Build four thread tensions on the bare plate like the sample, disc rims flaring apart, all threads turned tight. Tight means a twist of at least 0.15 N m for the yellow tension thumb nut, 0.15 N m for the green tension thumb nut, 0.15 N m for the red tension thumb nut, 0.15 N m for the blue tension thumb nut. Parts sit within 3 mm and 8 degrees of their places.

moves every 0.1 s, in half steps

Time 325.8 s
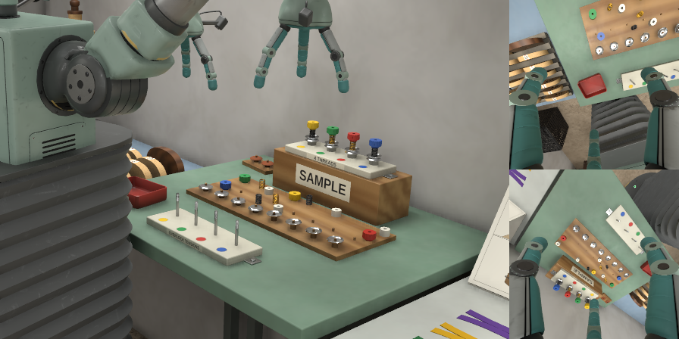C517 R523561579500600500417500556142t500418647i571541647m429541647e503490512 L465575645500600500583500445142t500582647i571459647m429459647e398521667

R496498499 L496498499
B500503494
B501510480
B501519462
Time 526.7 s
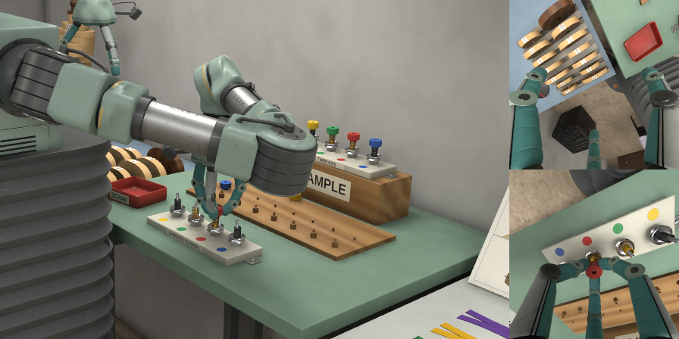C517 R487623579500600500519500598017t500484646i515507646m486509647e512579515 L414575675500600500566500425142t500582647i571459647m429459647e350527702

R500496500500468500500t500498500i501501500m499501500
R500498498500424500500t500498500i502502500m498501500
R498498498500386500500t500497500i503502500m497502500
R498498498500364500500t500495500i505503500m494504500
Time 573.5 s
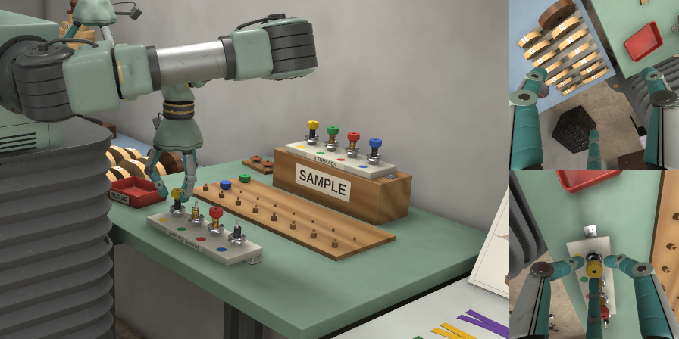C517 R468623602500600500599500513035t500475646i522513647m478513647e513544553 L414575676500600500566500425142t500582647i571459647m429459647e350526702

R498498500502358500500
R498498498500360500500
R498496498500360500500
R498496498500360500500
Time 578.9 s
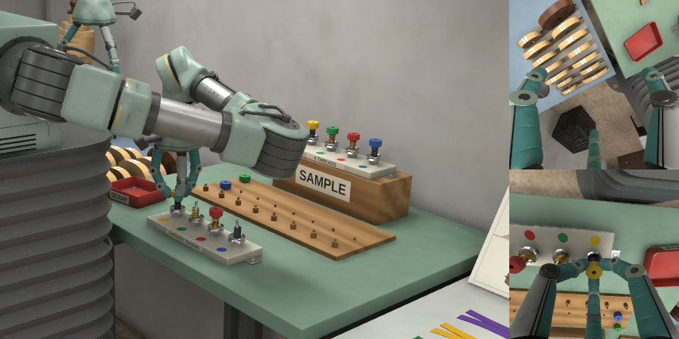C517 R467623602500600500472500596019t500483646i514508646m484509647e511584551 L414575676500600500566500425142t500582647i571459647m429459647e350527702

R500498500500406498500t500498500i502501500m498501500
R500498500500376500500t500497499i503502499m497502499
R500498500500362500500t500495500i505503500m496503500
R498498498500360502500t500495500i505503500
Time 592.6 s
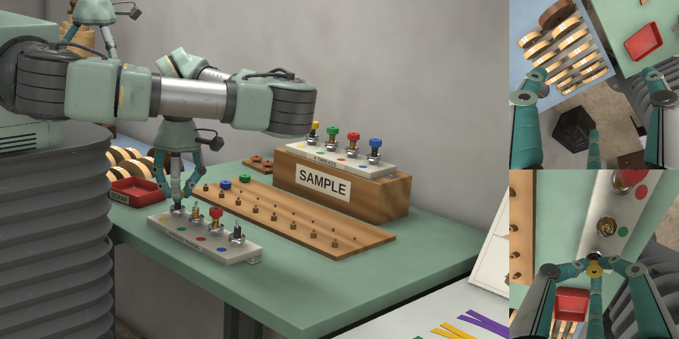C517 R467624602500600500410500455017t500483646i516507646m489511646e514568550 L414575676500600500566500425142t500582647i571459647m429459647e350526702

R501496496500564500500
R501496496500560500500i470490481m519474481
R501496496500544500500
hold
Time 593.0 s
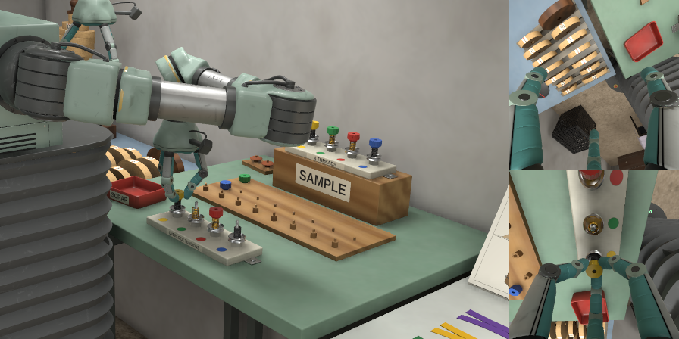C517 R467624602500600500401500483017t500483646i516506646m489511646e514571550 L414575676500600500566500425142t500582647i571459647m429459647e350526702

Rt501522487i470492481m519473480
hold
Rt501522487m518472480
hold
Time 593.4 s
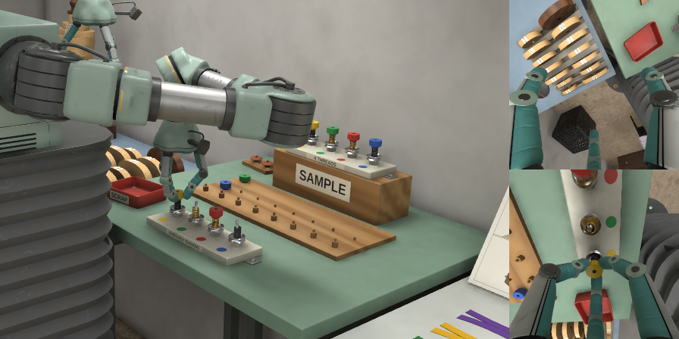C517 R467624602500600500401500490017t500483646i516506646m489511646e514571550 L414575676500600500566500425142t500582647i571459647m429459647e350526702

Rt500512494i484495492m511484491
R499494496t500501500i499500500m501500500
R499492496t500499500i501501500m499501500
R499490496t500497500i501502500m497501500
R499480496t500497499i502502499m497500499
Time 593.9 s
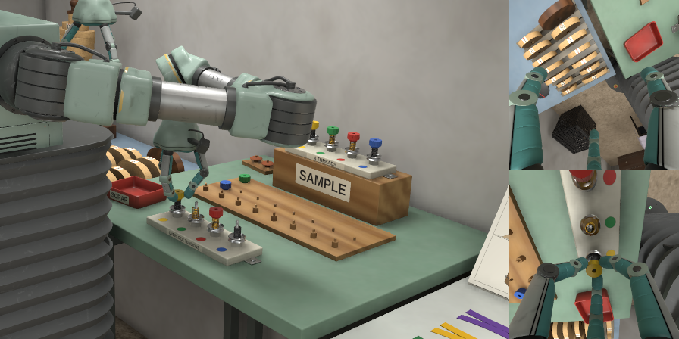C517 R468623602500600500400500490023t500480647i518507646m487514647e514571550 L414575676500600500566500425142t500582647i571459647m429459647e350526702

R498464498t500495500i504503500m493501500
R509456520500498500500i503503500m492500500
R526460556500492500500i502503501
R542472591500486500500m497499500
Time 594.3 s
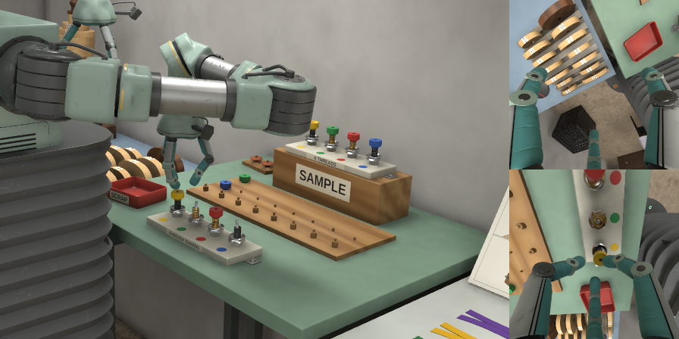C517 R470617607500600500401500488033t500476646i521511646m479514646e514566552 L414575675500600500566500425142t500582647i571459647m429459647e350526702

R552486613500482500500t500499500
R555496622500480498500i500501500
R557502622500480498500
R557510620502480498500
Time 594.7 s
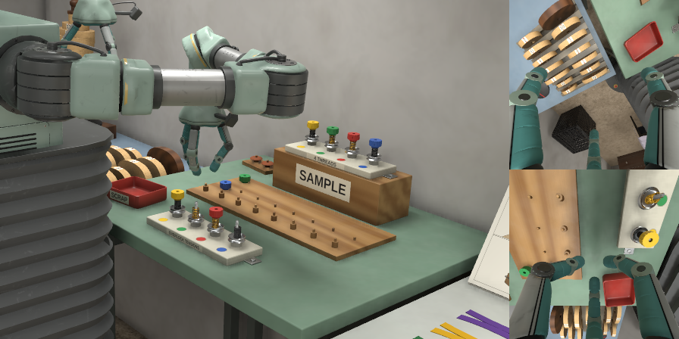C517 R479616627500600499403499478034t500475646i521512646m479513646e511562563 L414575676500600500566500425142t500582647i571459647m429459647e350526702

R557516620502480498500
R554528616502480498500
R551544609502480498500
R539550585502484498500
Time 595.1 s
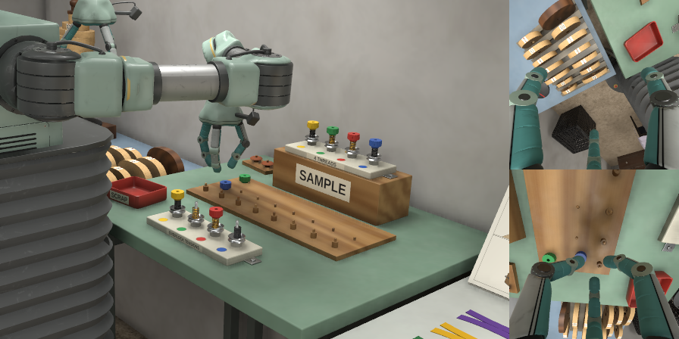C517 R487622646500600499406499467034t500475646i521512646m478513646e506562576 L414575676500600500566500425142t500582647i571459647m429459647e350526702

R525544551
R511528520
R503514505
R500506498500498500500
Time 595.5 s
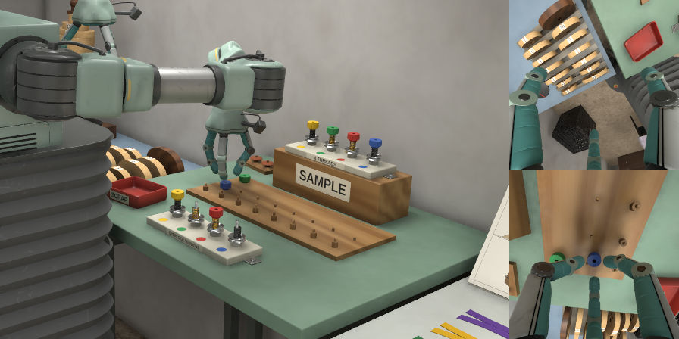C517 R490627651500600500407500464034t500475646i521512646m478513646e503565581 L414575676500600500566500425142t500582647i571459647m429459647e350526702

hold
R498498498
hold
hold
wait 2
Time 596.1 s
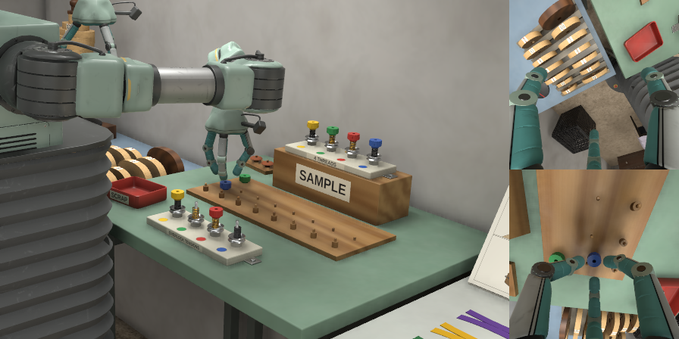C517 R490627651500600500407500463034t500475646i521512646m478513646e503565582 L414575676500600500566500425142t500582647i571459647m429459647e350526702

R501496494
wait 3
R498498498
hold
R498502498
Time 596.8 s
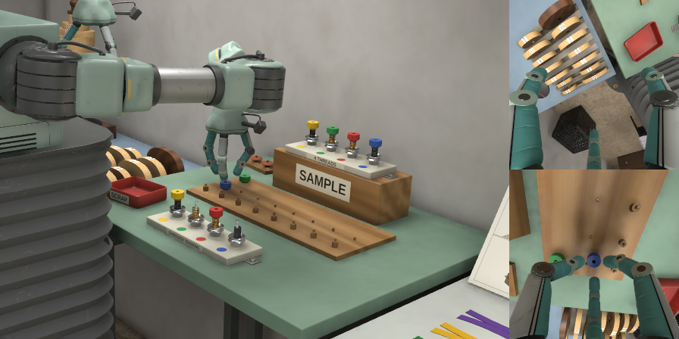C517 R490627651500600500407500463034t500475646i521512646m478513646e503565581 L414575676500600500566500425142t500582647i571459647m429459647e350526702

R498516498
R500532498
R500536498
R500532498
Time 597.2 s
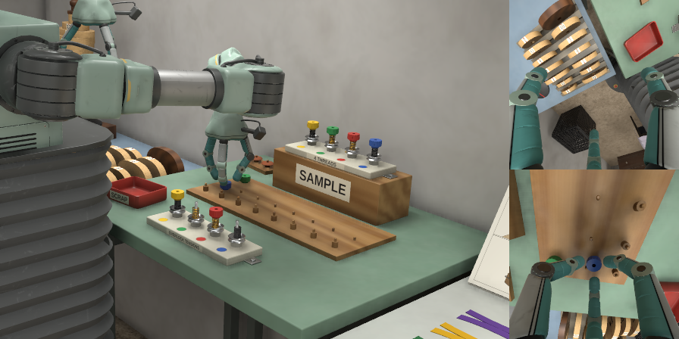C517 R490631651500600500407500463034t500475646i521512646m478513646e503567582 L414575676500600500566500425142t500582647i571459647m429459647e350526702

hold
hold
hold
hold
Rt500504500i497498500m503498500
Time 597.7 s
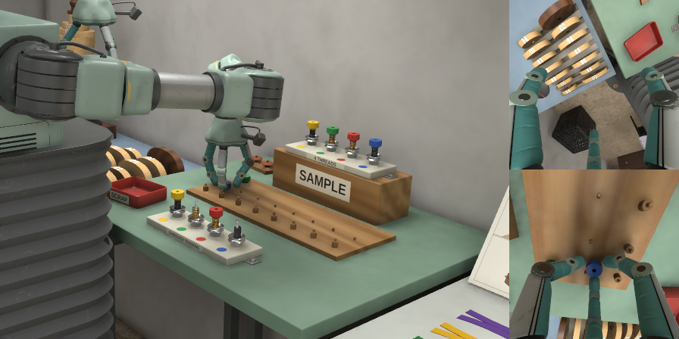C517 R490633651500600500407500463034t500475646i521512646m478513646e503569582 L414575676500600500566500425142t500582647i571459647m429459647e350526702

Rt500505500i496498500m503497500
Rt500505500i496498500m503497500
Rt500505500i496498500m504498500
Rt500505500i496498500m504498500
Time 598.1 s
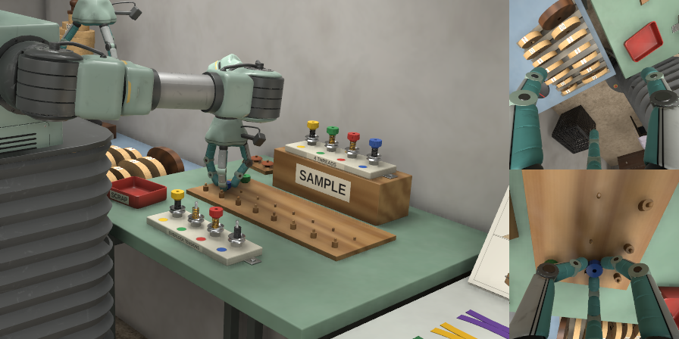C517 R490633651500600500407500463024t500481647i517510647m482510646e503569582 L414575676500600500566500425142t500582647i571459647m429459647e350526702

Rt500505500i496498500m504498500
Rt500502499i497498499m503498499
Rt500508496i489494494m511494494
Rt500513493i482489489m518489489
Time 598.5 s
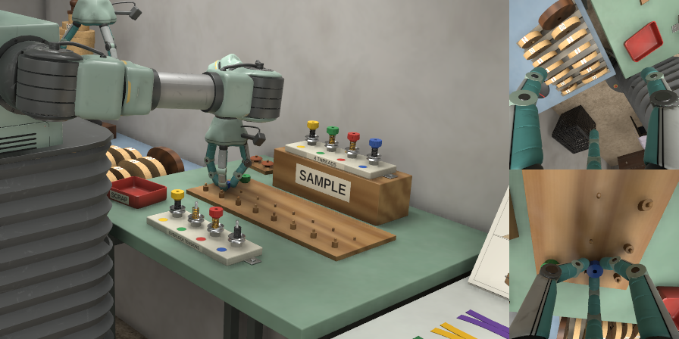C517 R490633651500600500407500463020t500483646i516509647m484510647e503569582 L414575676500600500566500425142t500582647i571459647m429459647e350526702

Rt500515492i480489488m520488488
hold
R498492498
R498484498
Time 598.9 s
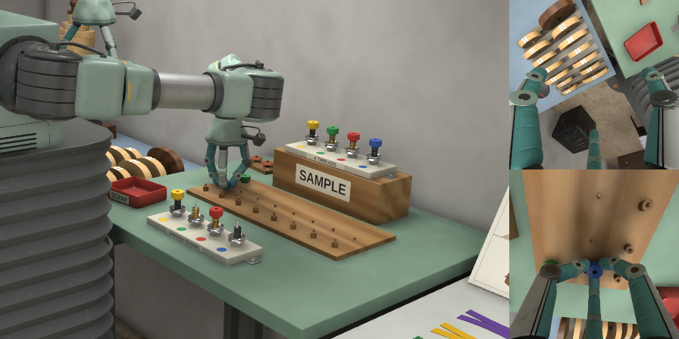C517 R490633651500600500407500463018t500484646i515508646m484509646e503569582 L414575676500600500566500425142t500582647i571459647m429459647e350526702

R498468498i481491489
R501456494500494500500
R502440476500460500500
R504432454500418500500
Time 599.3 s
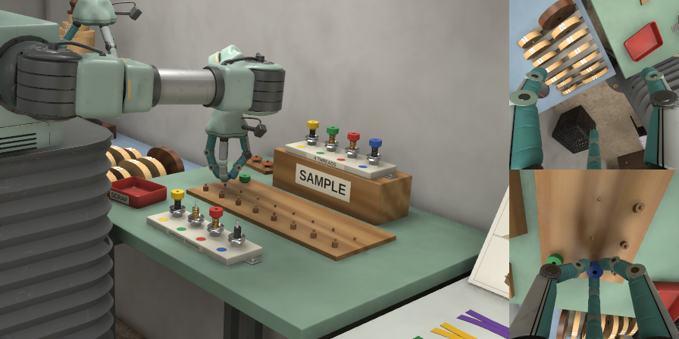C517 R490628650500600500409500458018t500484646i515508646m484509646e503565581 L414575676500600500566500425142t500582647i571459647m429459647e350526702

R505436430500388500500
R506446412500372500500
R506460399500368502500
R507468396500366502500
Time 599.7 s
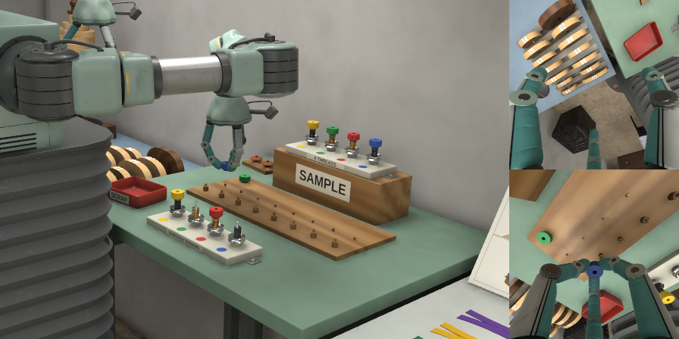C517 R491618638501600500454500411018t500484646i515508646m484509646e509554570 L414575676500600500566500425142t500582647i571459647m429459647e350526702

R508476392500366502500
R508482392500366500500
R508486392500366500500
R508488392500368500500
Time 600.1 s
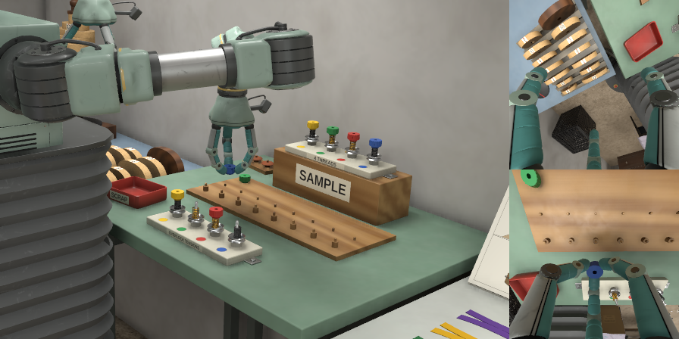C517 R493615620500600500528500404018t500484646i515508646m484509646e514548553 L414575676500600500566500425142t500582647i571459647m429459647e350526702

R508490392498368500500
R508492392498366500500
R508492392498366500500
R508494392500366502500
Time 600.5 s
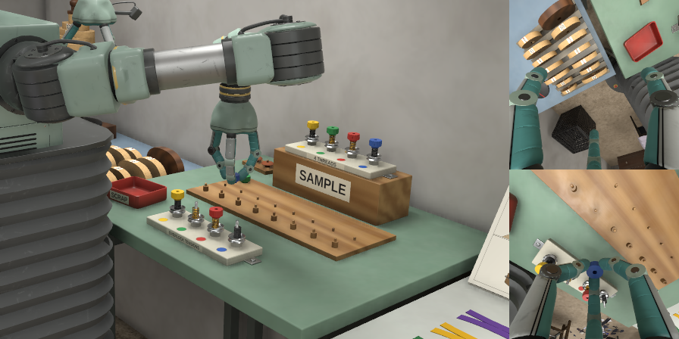C517 R494614603501600500586500449018t500484646i515508646m484509646e515543537 L414575676500600500566500425142t500582647i571459647m429459647e350526702

R506496391500366502500
R506500391500366502500
R505502393498366500500i480492489
R507504394498366500500
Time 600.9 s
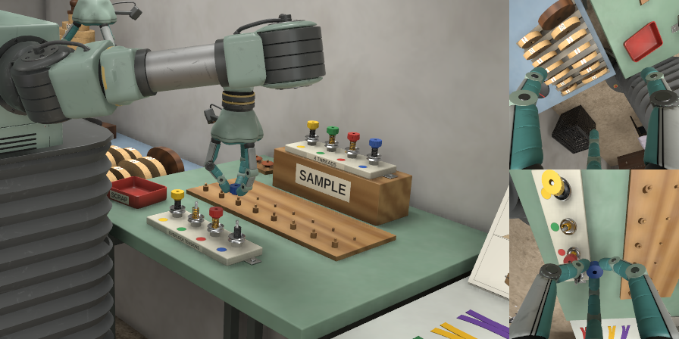C517 R496614585500600500598500521018t500485646i515508646m484509646e513541518 L415575675500600500566500425142t500582647i571459647m429459647e350526702

R507510396498366500500
R506516401500372500500
R503522429500408500500
R501522462500448500500
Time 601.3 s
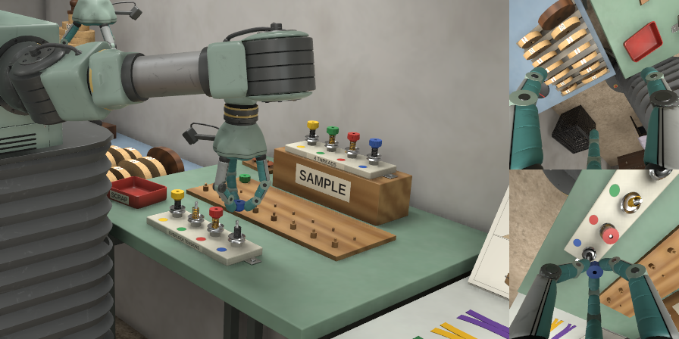C517 R497617569500600500561500579018t500485646i514509646m484509646e508543501 L415575675500600500566500425142t500582647i571459647m429459647e350526702

hold
hold
hold
hold
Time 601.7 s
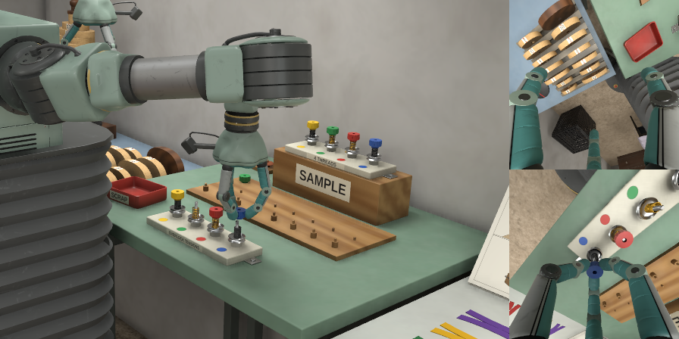C517 R497619568500600500554500584018t500485646i514509646m484509646e508544500 L415575676500600500566500425142t500582647i571459647m429459647e350526702

hold
hold
R498498500
R498500502
R497500504
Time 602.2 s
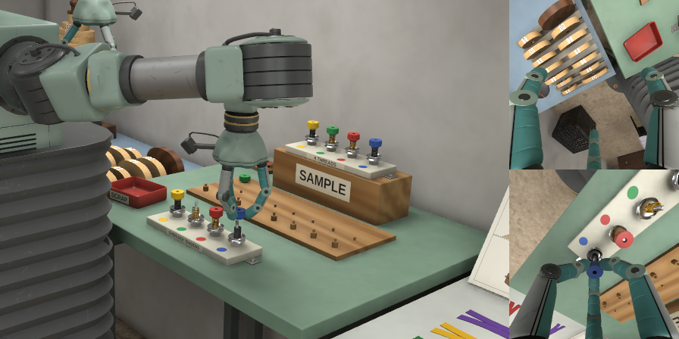C517 R497619568500600500554500584018t500485646i514509646m484509646e508544500 L415575675500600500566500425142t500582647i571459647m429459647e350526702

hold
hold
hold
R496496497
R494498497
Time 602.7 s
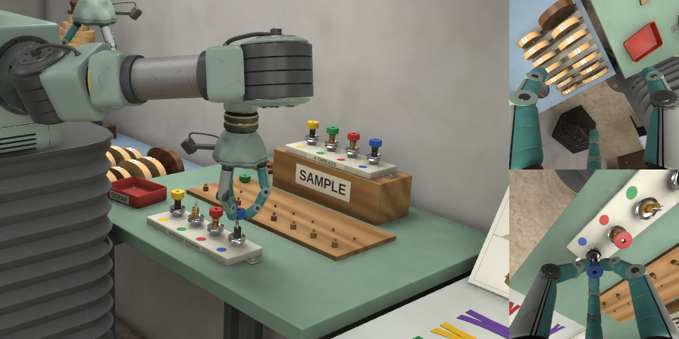C517 R497619568500600500554500584018t500485646i514509646m484509646e508544501 L415575675500600500566500425142t500582647i571459647m429459647e350526702

R494498497
R494500499
R496506499
R498510500
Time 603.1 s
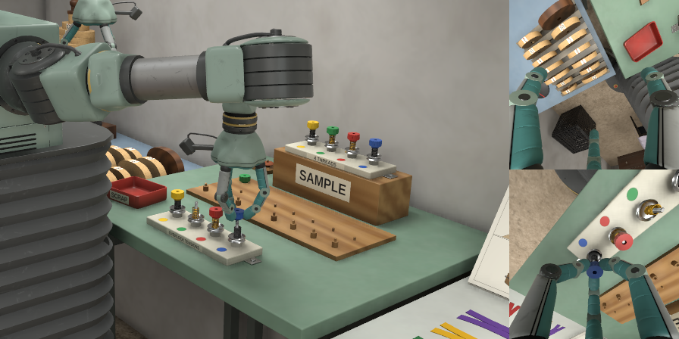C517 R497620568500600500554500584018t500485646i514509646m484509646e508544501 L415575675500600500566500425142t500582647i571459647m429459647e350526702

hold
R498504498
Ri481491489m520489488
hold
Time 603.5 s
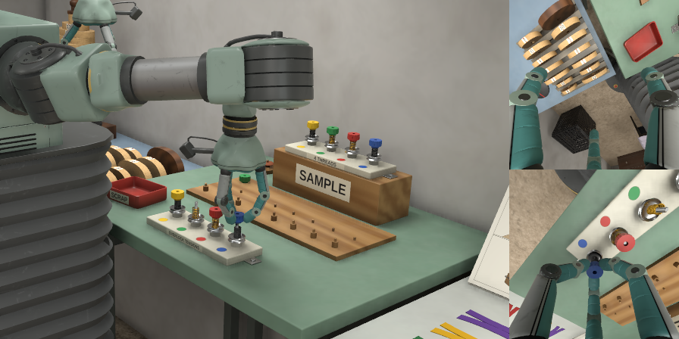C517 R497621568500600500554500584018t500485646i514509646m484509646e508545501 L415575675500600500566500425142t500582647i571459647m429459647e350526702

hold
R498500500
R500504500
R500506500
R500506500
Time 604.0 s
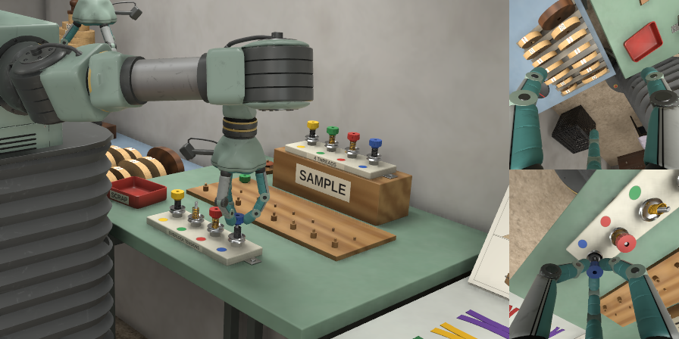C517 R497622568500600500554500584018t500485646i514509646m484509646e508545501 L415575675500600500566500425142t500582647i571459647m429459647e350526702

hold
hold
hold
R500500500500544500500t499518490i475488483m526486482
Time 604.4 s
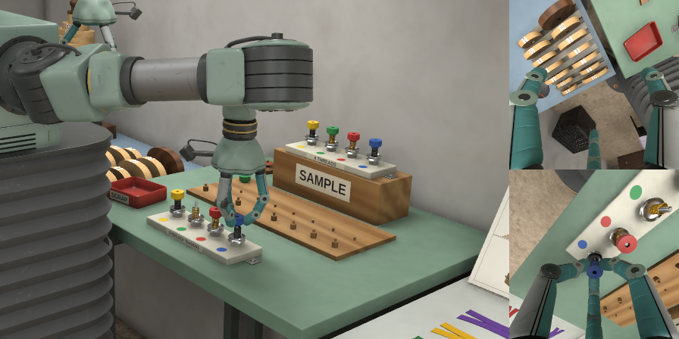C517 R497622568500600500555500584018t500484646i514508646m484509646e508546501 L414575675500600500566500425142t500582647i571459647m429459647e350526702

R500500500500590500500t499520489i473487482m528485480
R500500500500626500500t499520489
R500500500500640500500t499520489
R500500500500644500500e502514500
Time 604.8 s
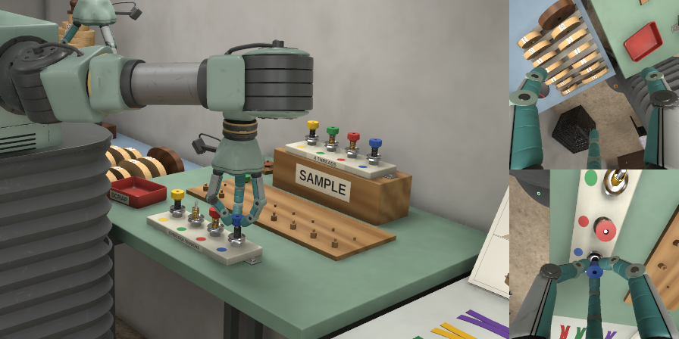C517 R497622568500600500591500541017t500485646i515507646m485509645e509548500 L414575675500600500566500425142t500582647i571459647m429459647e350526702

R500500500500646500500
R500500498500646500500
R500500498500646500500t499520489i472489482m527484481
R500500498500648500500
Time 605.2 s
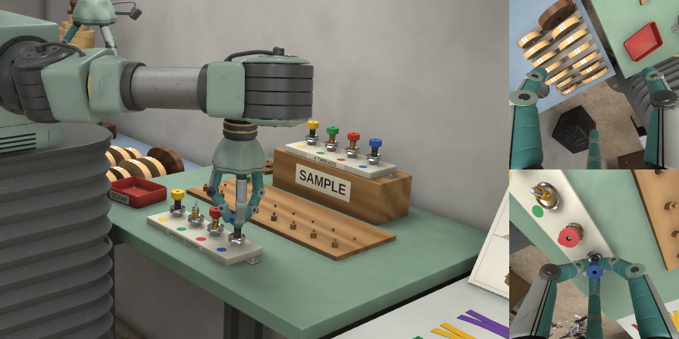C517 R497622568500600500588501453017t500485646i515507646m485509645e509551500 L414575676500600500566500425142t500582647i571459647m429459647e350526702

R498500498498648500500
R498500498498646500500
R498500498500646500500e501512504
R498500498500646500500
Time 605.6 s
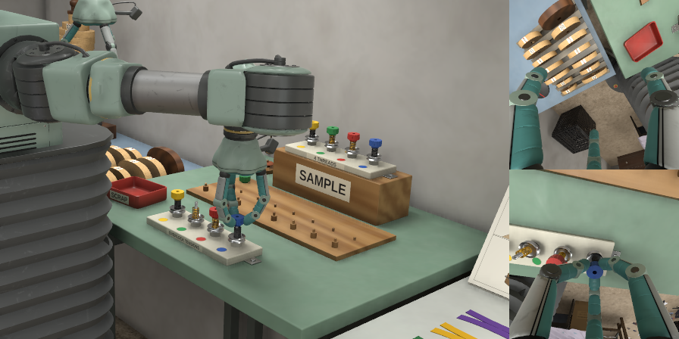C517 R497622569500600500526500403017t500485646i515507646m485509645e509554500 L415575675500600500566500425142t500582647i571459647m429459647e350526702

R496500497500646500500
R496500497500646500500i471490482m526483481
R496500497500646500500
R496500497500646500500
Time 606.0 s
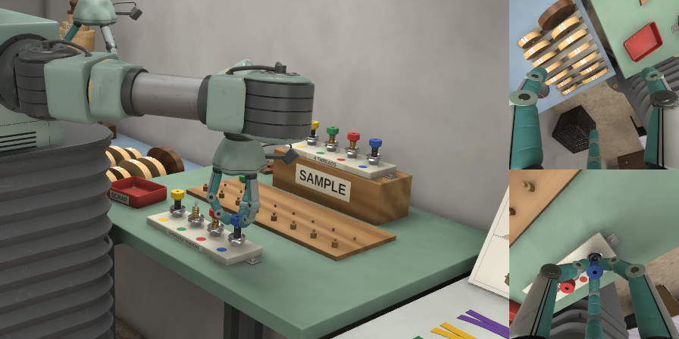C517 R498623568500600501447501415017t500485646i514508646m485509645e509556499 L415575675500600500566500425142t500582647i571459647m429459647e350526702

R496500497500644500500
R494500499500644500500e504514503
R496500499500644502500
R496500499500646502500
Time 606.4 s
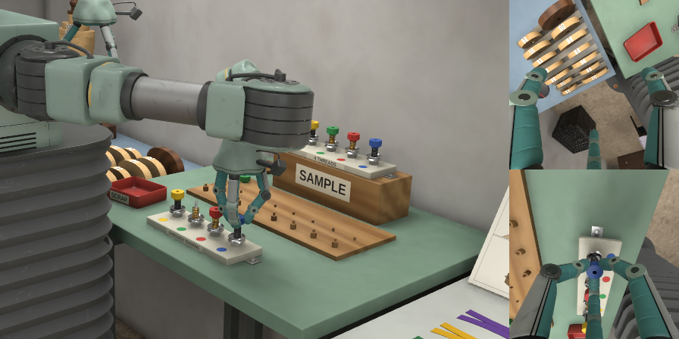C517 R498623568500600500402500480017t500485646i514508646m485509645e509558499 L415575675500600500566500425142t500582647i571459647m429459647e350526702

R496500501500646502500
R496500501500646500500
R496500501500646500500e502514502
R496500501500644500500
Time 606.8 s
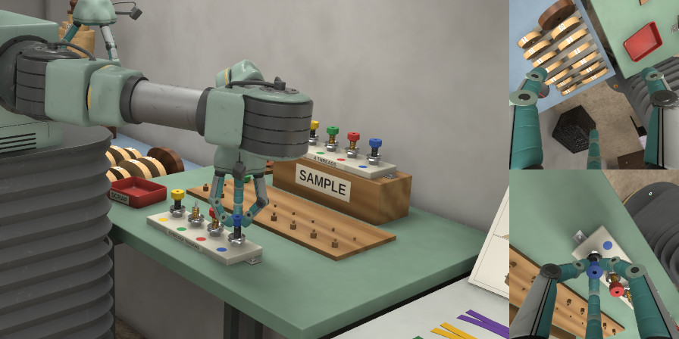C517 R497623568500600500419500559017t500485646i514508646m485509645e509561499 L415575675500600500566500425142t500582647i571459647m429459647e350526702

R498500502500644500500
R497500504500644500500
R497500504500640500500
R499500504500614500500
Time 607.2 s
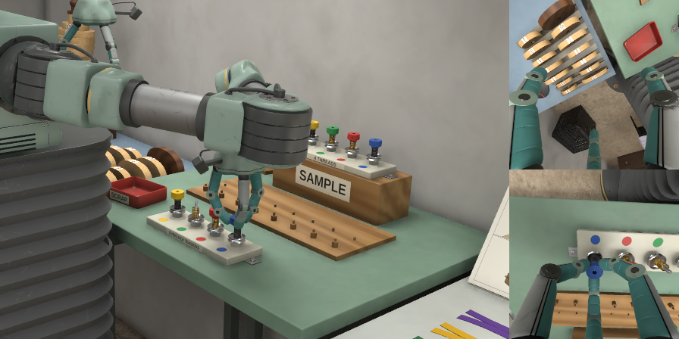C517 R497623568500600500485500599017t500485646i514508645m485509645e508564499 L414575675500600500566500425142t500582647i571459647m429459647e350526702

R500500502500584500500
R500500502500562500500
R500500502500550498500e500526502
R500498502500546498500e497554508
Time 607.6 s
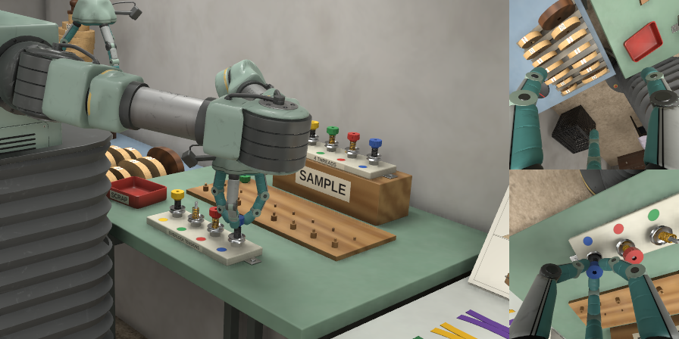C517 R497623568500600499522501598017t500485646i514508645m485509645e508566499 L414575675500600500566500425142t500582647i571459647m429459647e350526702

R502500502502544498500e492580513
R502500502502536500500e490580510
hold
hold
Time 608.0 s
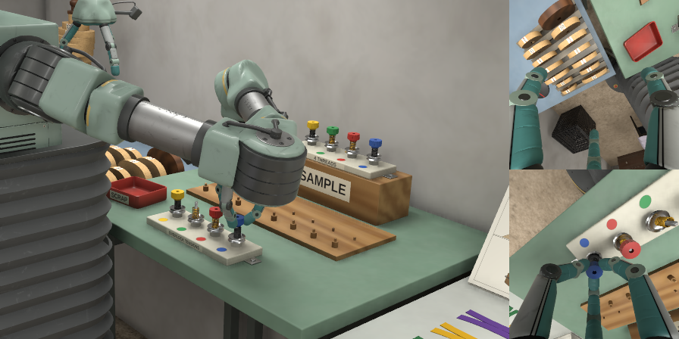C517 R497623568499600500540500592017t500485646i514508645m484508645e507577500 L414575675500600500566500425142t500582647i571459647m429459647e350526702

hold
R500500502500500498500
hold
hold
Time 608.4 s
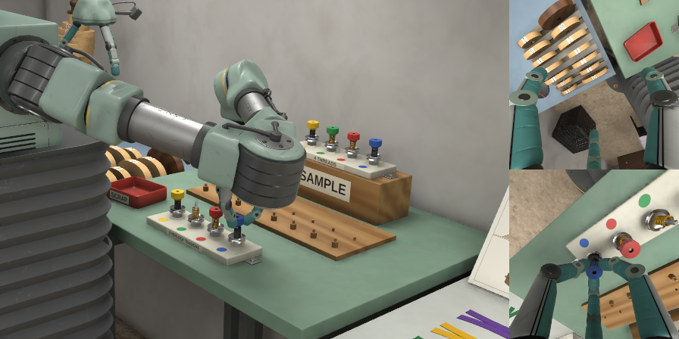C517 R497623568500600500541500591017t500485646i514508645m484508645e507578500 L414575675500600500566500425142t500582647i571459647m429459647e350526702

R502500500500496500500t500515493i480492489m520488488
R502500500500484500500t500504498i494498497m506496497
R502500500500446500500t500499500i501500500m499500500
R500500500500404498500t500498500i502501500m498501500
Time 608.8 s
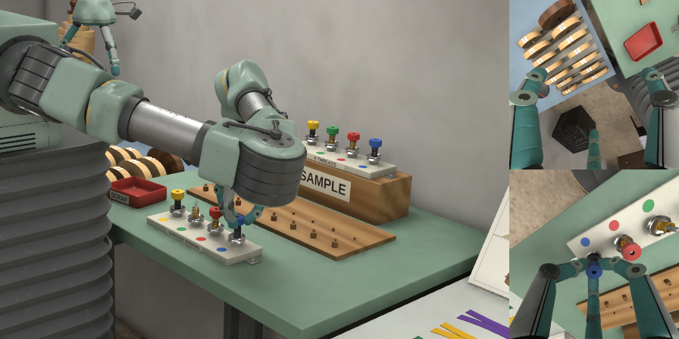C517 R497623568500600499526501596021t500482646i516508646m483508646e507577500 L414575675500600500566500425142t500582647i571459647m429459647e350526702

R500500500502372498500t500498500i502502500m498502500
R500498500502356500500t500496499i503503500m497503500
R498496500500352500500t500494499i505503500m496503500
R498496500500352500500t500495500
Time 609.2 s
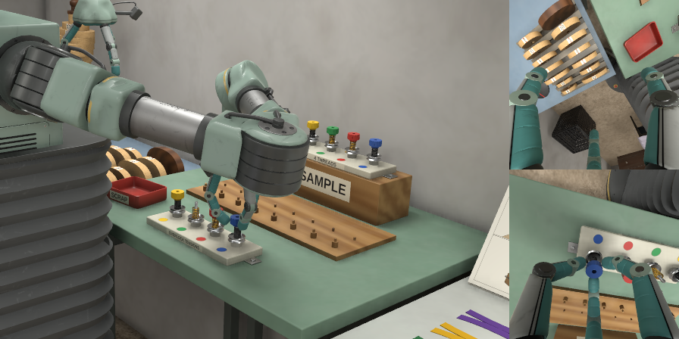C517 R497623568500600500450500587031t500476646i520511646m479511646e508574499 L415575675500600500566500425142t500582647i571459647m429459647e350526702

R498496500500352500500m498502501
R498496500500354500500i501501501
R498498498500354500500
R498498500500352500500
